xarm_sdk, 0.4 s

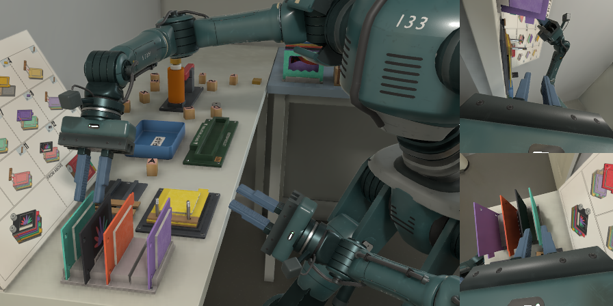R 579 -120 98, 35 45 -82, 79 -61 0, 20. L 335 -64 57, 58 -73 35, -31 20 93, 23. Base. Camera 753 637 517, -45 -79 -42, -87 48 2
right.set_servo_cartesian([579.4, -120.2, 98.4, 179.7, -34.5, 52.4])
right.set_gripper_position(155)
left.set_servo_cartesian([334.5, -64.4, 56.8, 69.3, -6.7, 41.0])
left.set_gripper_position(181)
base.move(0.0, 0.0, 0.0)

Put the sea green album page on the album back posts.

right.set_servo_cartesian([583.6, -114.8, 80.9, 179.6, -34.5, 52.5])
left.set_servo_cartesian([334.6, -64.5, 57.0, 69.2, -6.7, 40.9])
base.move(-0.1, 0.0, 0.0)
